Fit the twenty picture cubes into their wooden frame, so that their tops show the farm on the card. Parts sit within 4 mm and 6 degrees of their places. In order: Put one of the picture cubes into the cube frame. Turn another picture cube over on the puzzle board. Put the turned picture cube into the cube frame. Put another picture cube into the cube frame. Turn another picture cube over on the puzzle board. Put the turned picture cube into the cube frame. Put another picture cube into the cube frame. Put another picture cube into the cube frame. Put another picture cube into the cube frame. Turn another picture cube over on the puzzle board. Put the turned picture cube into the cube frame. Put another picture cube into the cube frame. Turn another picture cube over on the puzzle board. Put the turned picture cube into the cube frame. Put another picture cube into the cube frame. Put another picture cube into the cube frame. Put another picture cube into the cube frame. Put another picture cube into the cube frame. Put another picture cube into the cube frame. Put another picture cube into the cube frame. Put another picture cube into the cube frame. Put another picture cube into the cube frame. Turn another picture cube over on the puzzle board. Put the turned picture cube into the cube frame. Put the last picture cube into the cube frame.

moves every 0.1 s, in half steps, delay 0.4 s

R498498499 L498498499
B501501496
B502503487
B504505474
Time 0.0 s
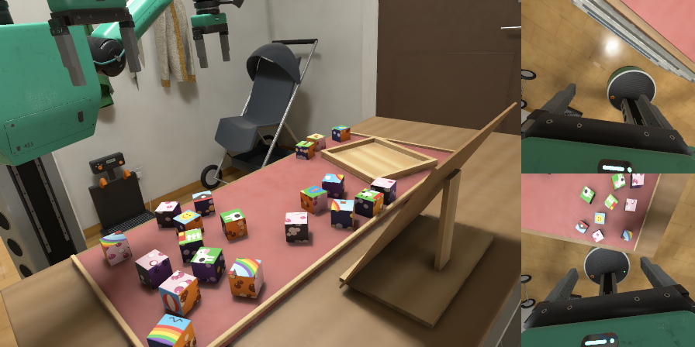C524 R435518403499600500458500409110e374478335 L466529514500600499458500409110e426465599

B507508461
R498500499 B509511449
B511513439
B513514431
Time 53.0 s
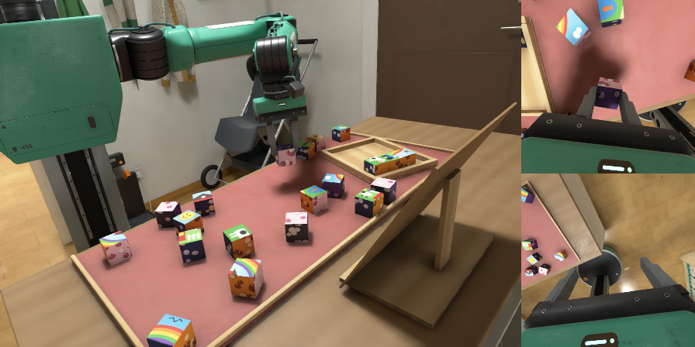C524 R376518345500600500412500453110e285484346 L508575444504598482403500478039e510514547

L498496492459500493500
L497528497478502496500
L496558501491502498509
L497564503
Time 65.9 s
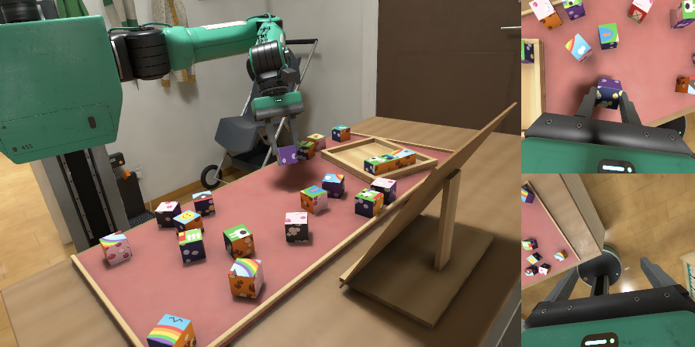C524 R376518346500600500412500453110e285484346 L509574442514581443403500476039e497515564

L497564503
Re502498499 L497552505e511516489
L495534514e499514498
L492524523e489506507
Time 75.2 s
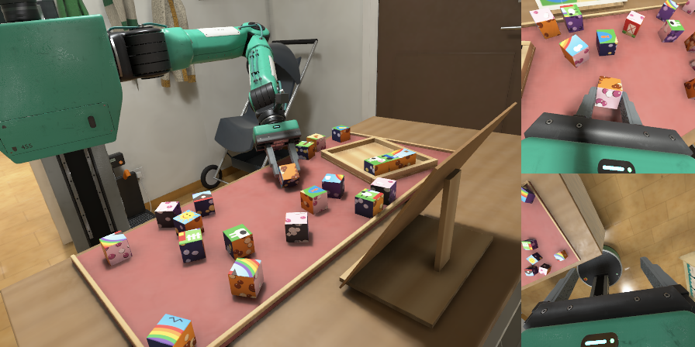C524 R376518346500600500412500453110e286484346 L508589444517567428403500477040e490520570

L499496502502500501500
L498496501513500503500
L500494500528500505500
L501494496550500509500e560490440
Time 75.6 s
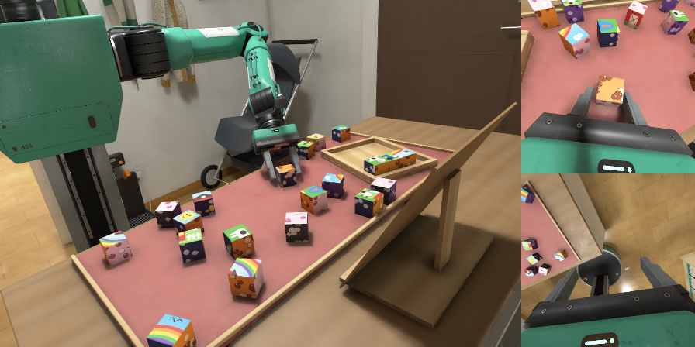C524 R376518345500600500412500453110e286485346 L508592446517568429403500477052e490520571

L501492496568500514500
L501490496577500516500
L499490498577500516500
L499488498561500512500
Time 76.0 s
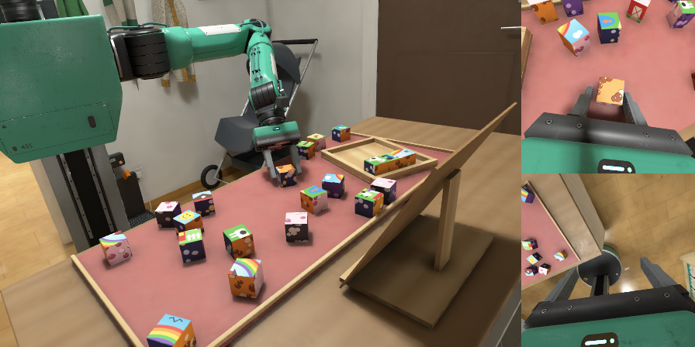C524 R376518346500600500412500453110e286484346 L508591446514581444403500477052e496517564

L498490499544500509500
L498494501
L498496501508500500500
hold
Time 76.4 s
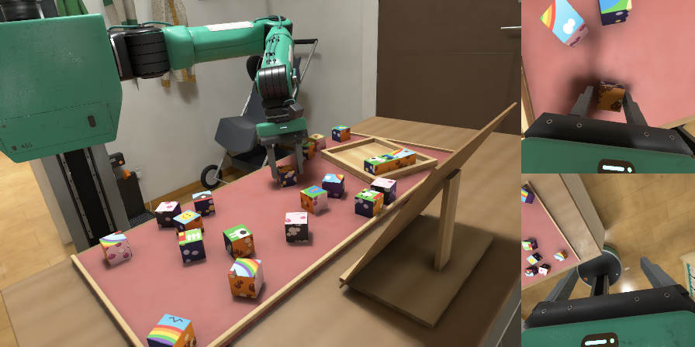C524 R376518345499600500412500453110e286484346 L508590445502599490403500478052e513517541

hold
L495498504500498500500
L491498507500498500483
hold
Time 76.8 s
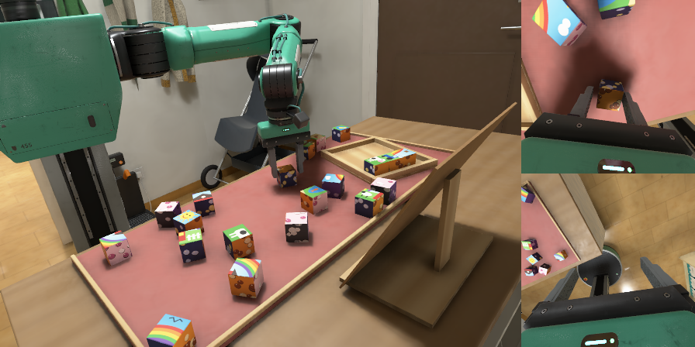C524 R376518346500600500412500453110e285484346 L508589445500600500403500478052e516517535

hold
hold
hold
hold
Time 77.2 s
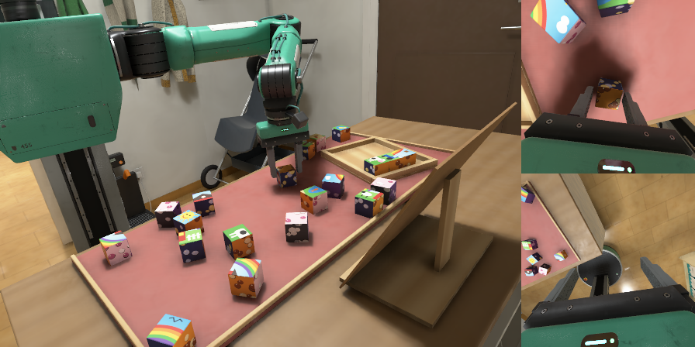C524 R376518345500600500412500453110e285484346 L507589445500600500403500477052e515517536

hold
hold
L498494501
L498478501
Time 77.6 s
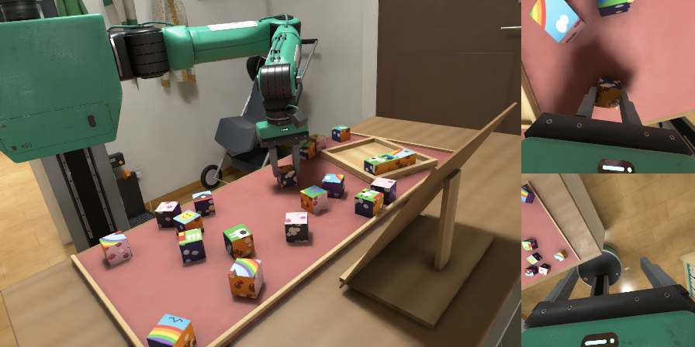C524 R376518345500600500412500453110e285484346 L507589445500600500403500477039e515517536

L498460501
L499442502
L499434502498498499500
L499446498487500497500
L498468494474500495500
L501488489452500490500e453514579
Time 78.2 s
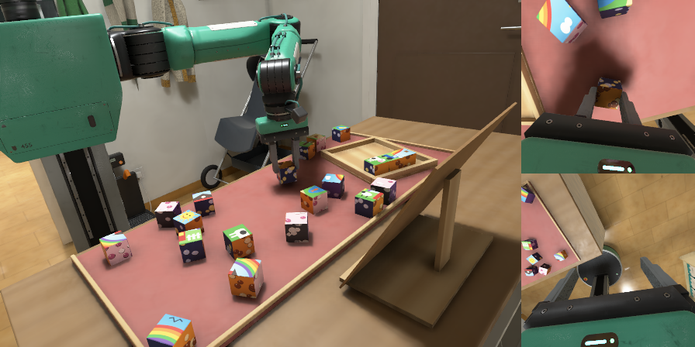C524 R376518345500600500412500453110e285484346 L507582445500600500403500477039e515516537

L502494485432502486500e431522610
L502494485421502482500
L502490485421502482500
L499490490436502486500
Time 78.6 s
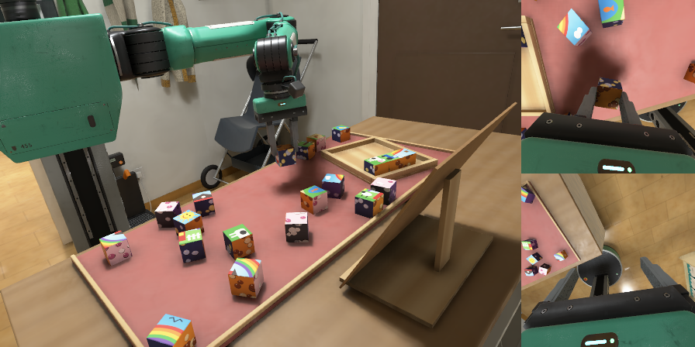C524 R376518345500600500412500453110e285484346 L508575444504598481403500476039e510517547

L498496494458500491500
L499528496478500496500
L498558499491500498509e503510497
L496564501e511512489
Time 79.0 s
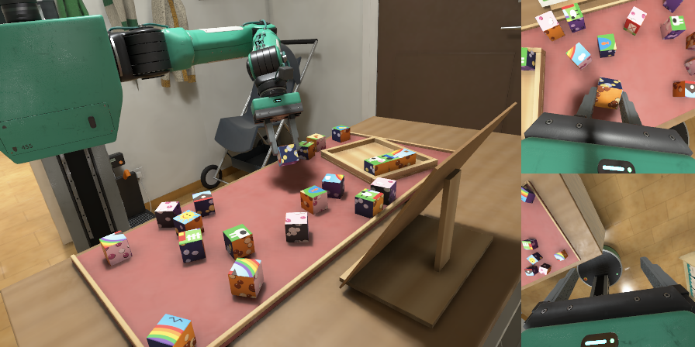C524 R376518346500600500412500453110e286485346 L509574441515575435403500477039e493520568

L497552505500500500500e511506489
L495536514e501502502
L492524525
L491520529
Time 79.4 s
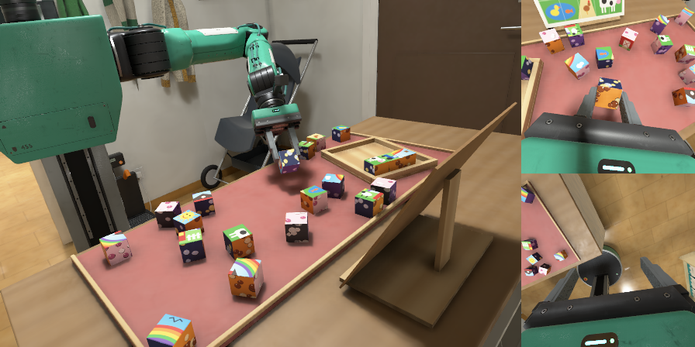C524 R376518345500600500412500453110e286485346 L509582440517568428403500477039e491522569

L492524525502500499512
L495516514
L499504504
hold
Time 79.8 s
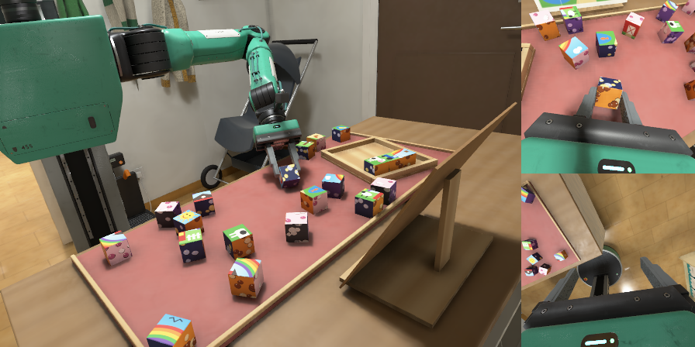C524 R376518345500600500412500453110e286485346 L508589444517567428403500477040e489522571

L499498502502500501500
L498496501513500503500
L499494498529500507500
L501494496551500511500e566484436
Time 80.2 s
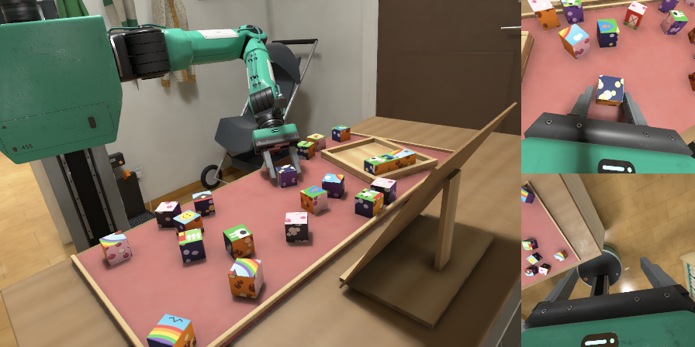C524 R376518345500600500412500453110e286485346 L508592446517568429403500477052e489522572

L501494496568500514500
L501490496576500514500
L499488498576500514500
L499488498561500512500
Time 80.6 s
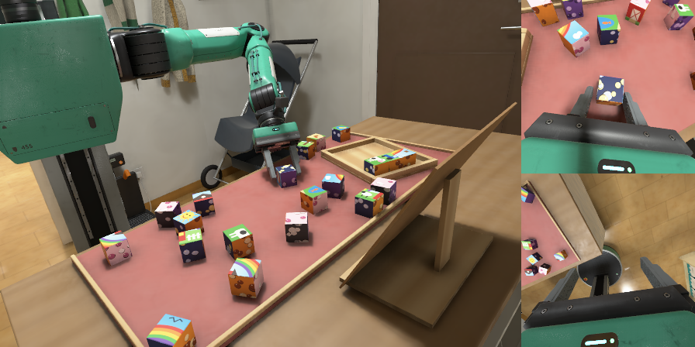C524 R376518346500600500412500453110e286485346 L508591446513582444403500477052e496519565

L498490499544498509500
L499494502522498504500
hold
L499498502502500499500
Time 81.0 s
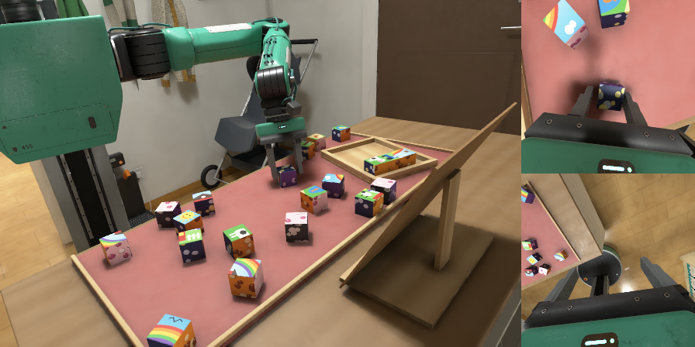C524 R376518345499600500412500453110e286485346 L508590445502599490403500478052e513517541

hold
hold
L494498502500496500500
L491498505500494500483
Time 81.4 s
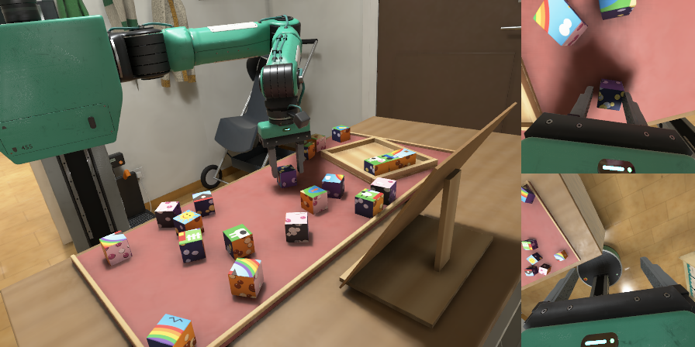C524 R376518346500600500412500453110e285485346 L508589445500600500403500477052e515517536

hold
hold
hold
L498496501
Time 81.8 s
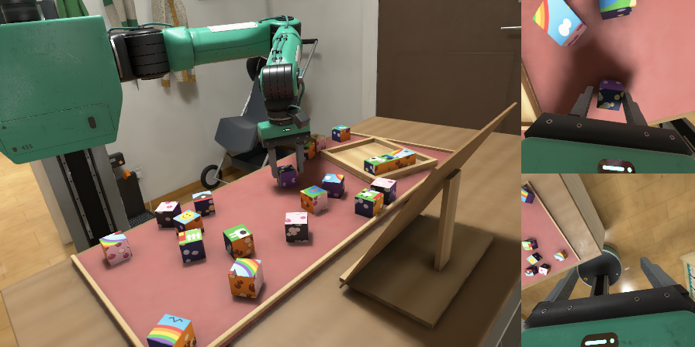C524 R376518345500600500412500453110e285485346 L508589445500600500403500475052e515517536

L498480501
L498460501
L498440501
L498432501498498499500
L499446498489500497500
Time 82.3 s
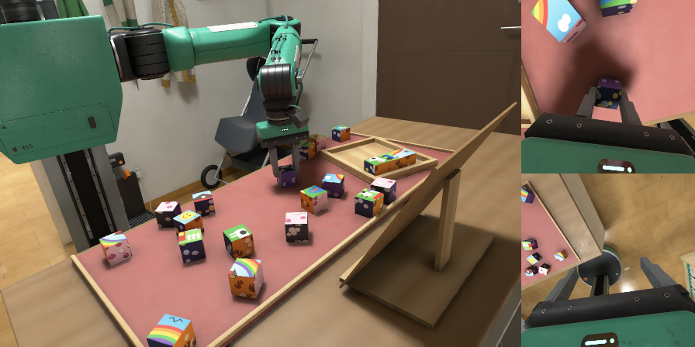C524 R376518345500600500412500453110e286485346 L507588445500600500403500475039e515517536

L500468494473500493500
L502488491451502488500
L503494487431504484500e429520611
L503494487421504482500e411530620
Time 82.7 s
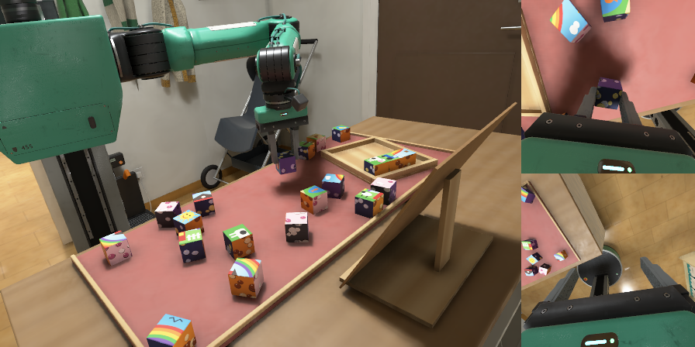C524 R376518345500600500412500453110e286485346 L508576445501600497403500474039e514517539

L500490485421504482500e406532611
L499490490438504486500
L498498494458502491500
L497530497478502496500
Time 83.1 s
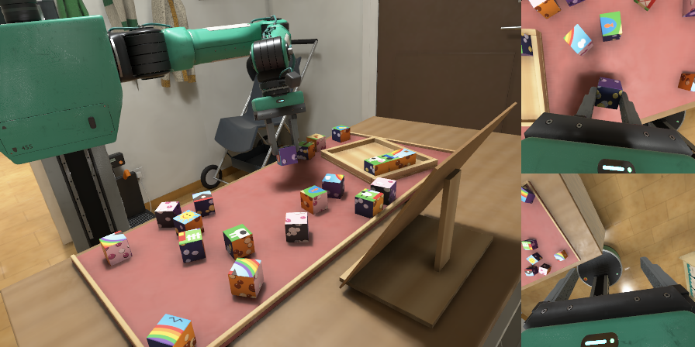C524 R376518345500600500412500453110e286485346 L509575443510592462403500476039e501520559

L498558499491502498509
L498564501e512506491
L497552505
L494534514
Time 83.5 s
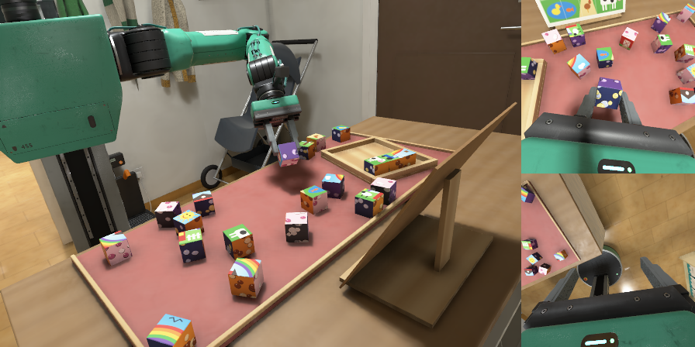C524 R376518345500600500412500453110e286485346 L509576441517569429403500477039e490523570

L492524525
L493520529
L492524525502498499512
L496518516
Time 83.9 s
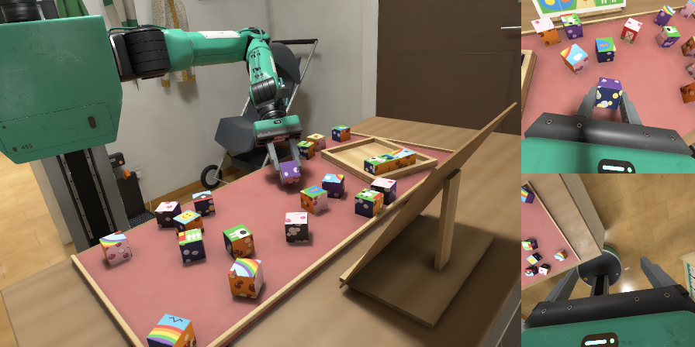C524 R376518345500600500412500453110e286485346 L509588441516568428403500478040e491524569

hold
hold
L498496501502500501500
L498496501513500503500
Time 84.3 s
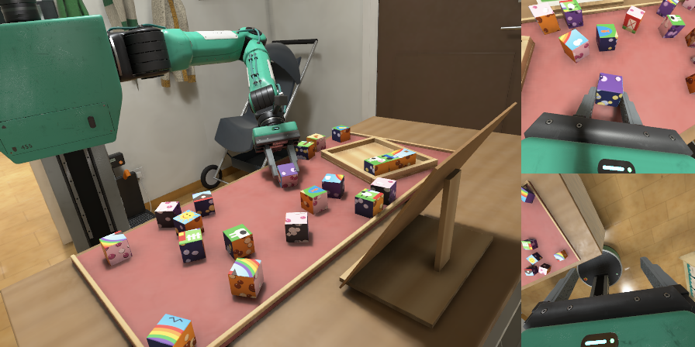C524 R376518346500600500412500453110e286485346 L508592446517568429403500477052e488524572

L500494500528500505500
L501494496551500511500e568480438
L501492496568500514500
L501490496577500516500
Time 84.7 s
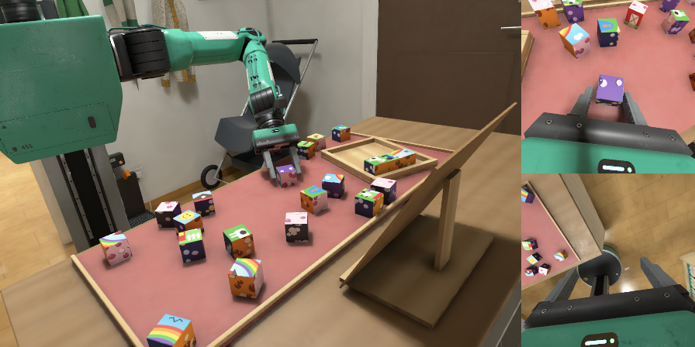C524 R376518346500600500412500453110e286485346 L508592446516571431403500477052e489523571

L499490496577500516500
L499488496561500512500
L498490499541500507500
L499494502522500504500
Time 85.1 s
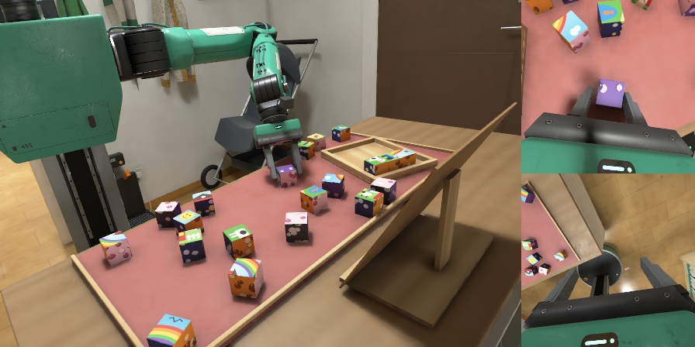C524 R376518345500600500412500453110e286484346 L508591445508594467403500477052e505519553

L499496502
L499496502502500499500
L498498501
hold
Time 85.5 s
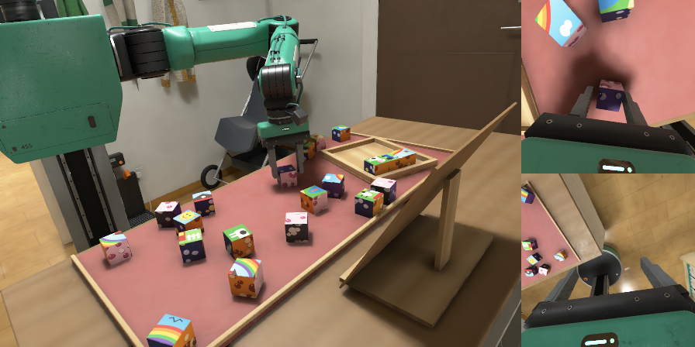C524 R376518345500600500412500453110e285484346 L508590444500600498403500478052e515517536

L496498501
L493498504500500500483
hold
hold
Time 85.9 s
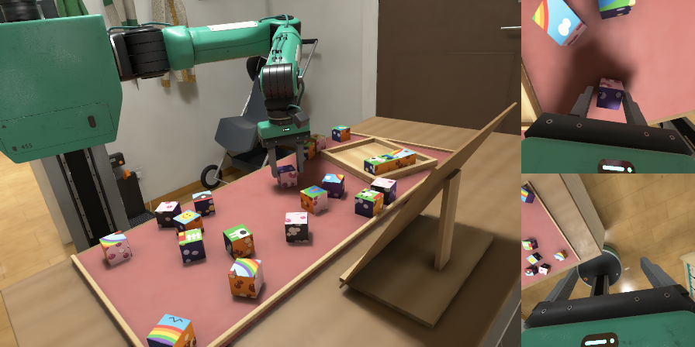C524 R376518345500600500412500453110e285484346 L508589445500600500403500478052e516517535

hold
L498494501
L498478501
L498460501
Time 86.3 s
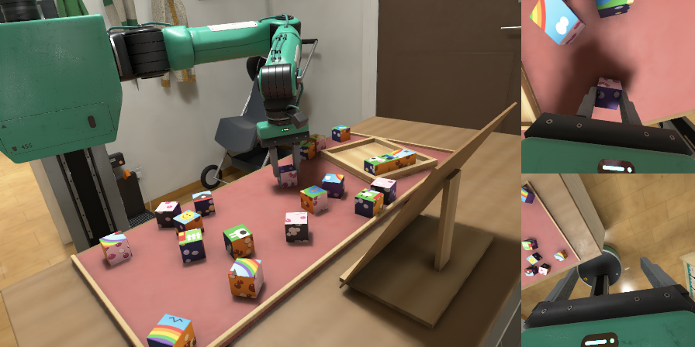C524 R376518345500600500412500453110e285484346 L508589445500600500403500478039e515517536

L498442501
L498434501498498499500
L498448499489498497500
L499468496474500495500
L502486491451502488500e452522584
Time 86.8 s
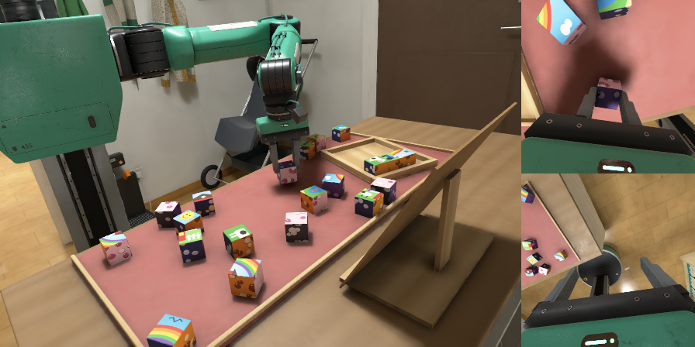C524 R376518345500600500412500453110e285484346 L508582445500600500403500478039e515516537

L503494487429500484500e427532613
L502494485419500483500e409538620
L501490487421502484500e404532611
L499490490439502488500e425526574
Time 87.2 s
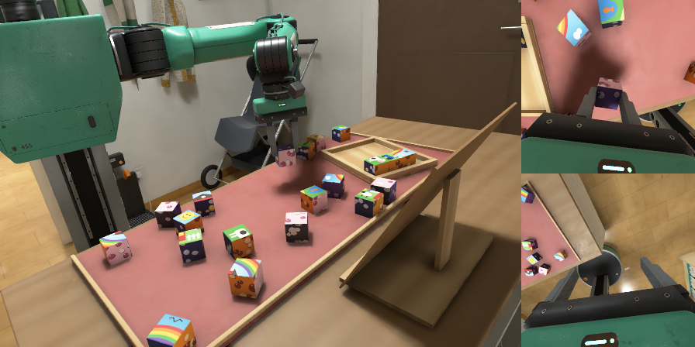C524 R376518345500600500412500453110e285484346 L508575444503599487403500477039e510518547

L498498494458500491500e450516545
L499528496478500496500
L498558499491500498509e501506498
L496564501e509510489
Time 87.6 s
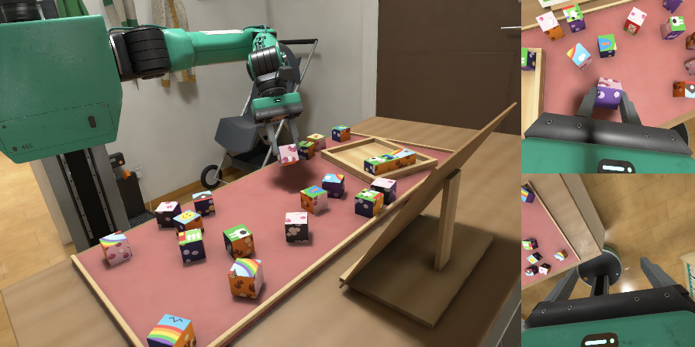C524 R376518346500600500412500453110e286485346 L509574441514578439403500477039e492525568

L497552505e508506492
L495536514e499502502
L492524525e487498512
L491522529e481500515
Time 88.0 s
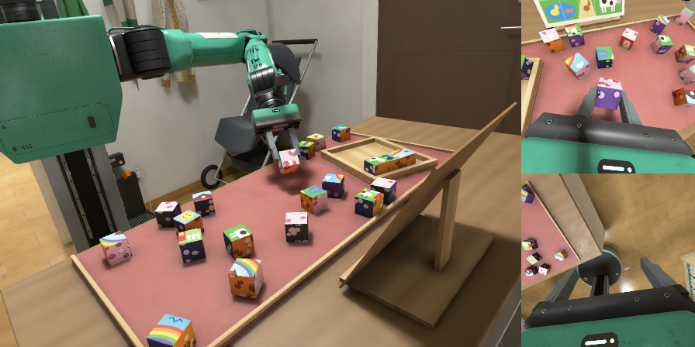C524 R376518345500600500412500453110e286485346 L509583440517568428403500477039e490526570

L493524527502500499512e486500510
L496516516e495500504
L497504505504500501500e505496496
L498496501513500503500e521488484
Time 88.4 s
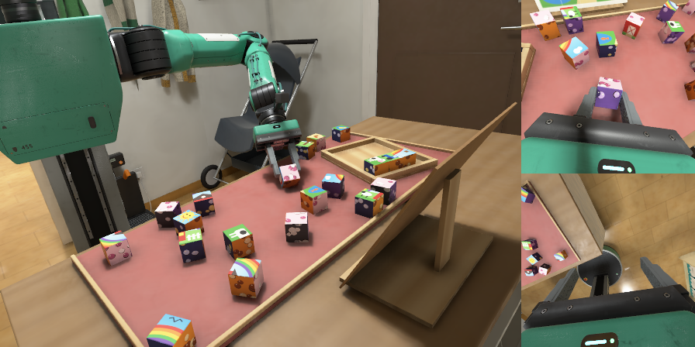C524 R376518345500600500412500453110e286485346 L508589444517567428403500477040e487527572

L499494498529500507500
L501492498551500511500e571476435
L503494495568500514500e595478401
L503490495577500516500
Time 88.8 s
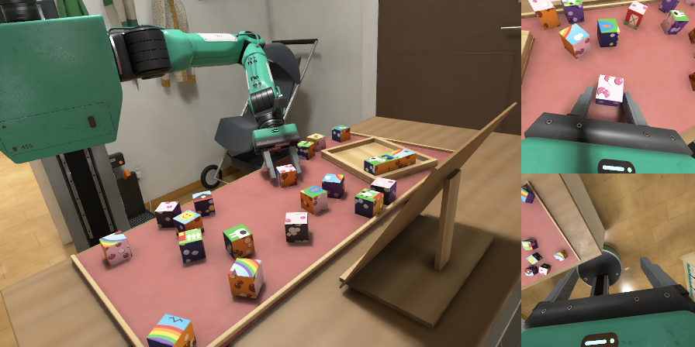C524 R376518345500600500412500453110e286485346 L508592446517569430403500477052e488526572

L499488496576500514500
L498488499561500512500
L498490501544500509500
L499494502524500504500
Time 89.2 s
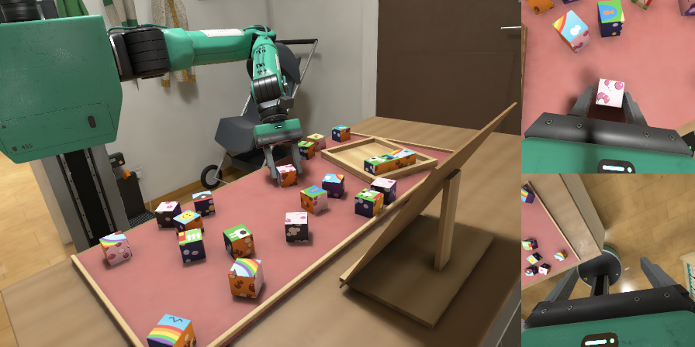C524 R376518345500600500412500453110e286485346 L509591445507594467403500477052e505521554

hold
hold
L498498501
hold
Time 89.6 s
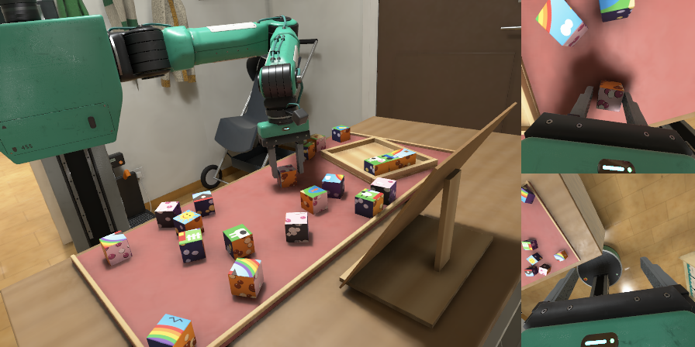C524 R376518345500600500412500453110e286484346 L508589445500600498403500477052e515517536

L494498502
L493498504500500500483
hold
L497498503
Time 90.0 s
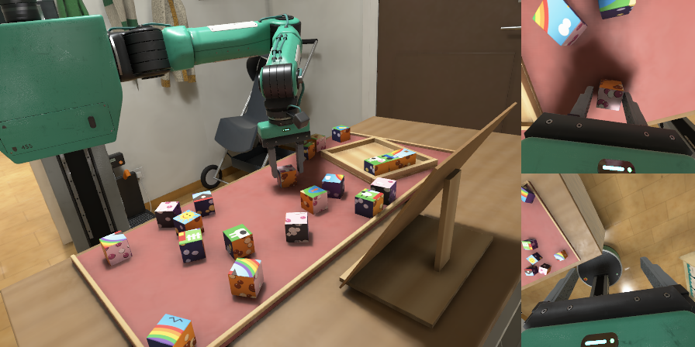C524 R376518345500600500412500453110e285484346 L508589445500600500403500478052e516517535

hold
L498496501
L498478501
L498458501
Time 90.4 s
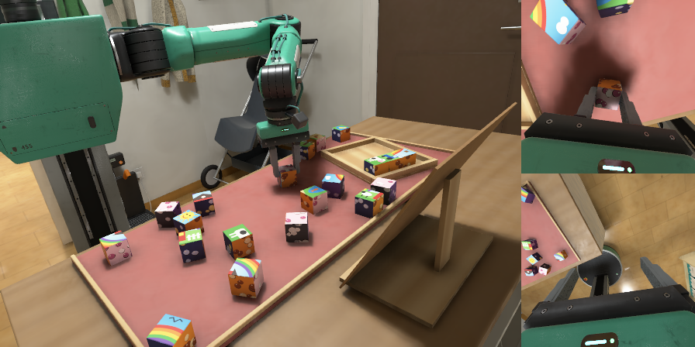C524 R376518345500600500412500453110e285484346 L508589445500600500403500478039e515517536

L499440502
L499434502498500499500
L499448498487500497500
L500470494474500495500
L501486489452500490500
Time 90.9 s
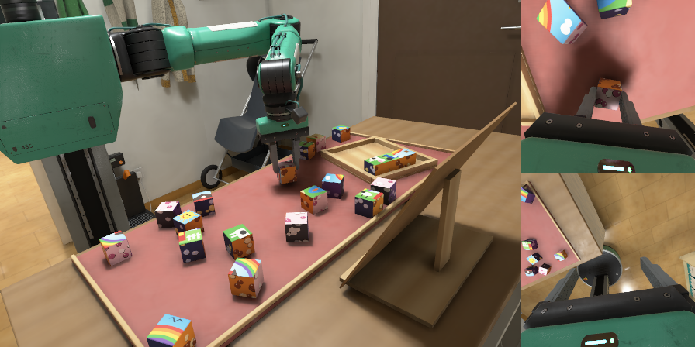C524 R376518345500600500412500453110e286484346 L508582445500600500403500478039e515516537

L502492485432500486500e429538613
L500494485421500482500e408550625
L500490485419500483500
L499490490436500486500
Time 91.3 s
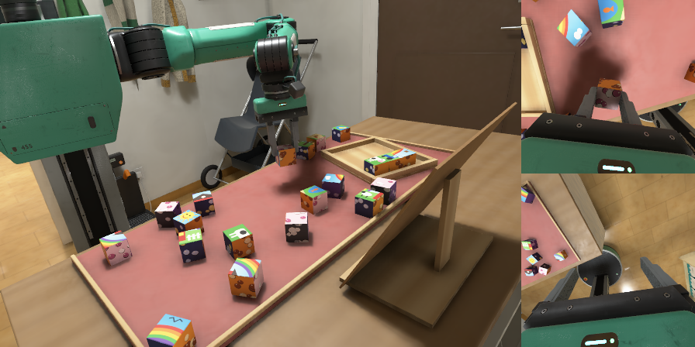C524 R376518345500600500412500453110e286484346 L508575444503599487403500478039e510518547

L498498494458500491500
L497530497480502495500e478514518
L498558499491502498509e498510499
L498562501498500501500e508506492
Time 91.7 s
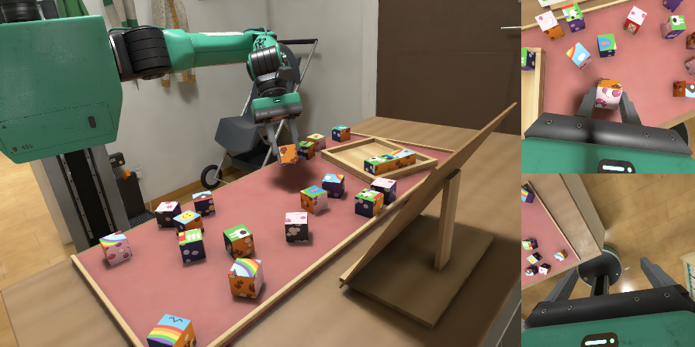C524 R376518346500600500412500453110e286485346 L509574441515577438403500477039e491527569

L497550505
L494536516
L492526525
L493522527
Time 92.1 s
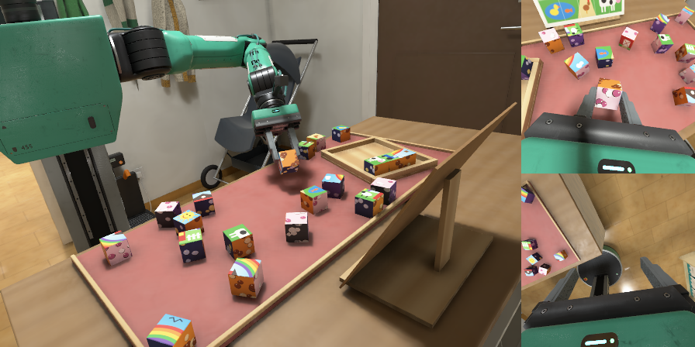C524 R376518345500600500412500453110e286485346 L509582440517568428403500478039e489529570

L494522524502500499512
L496516516
hold
L498500501500500500500
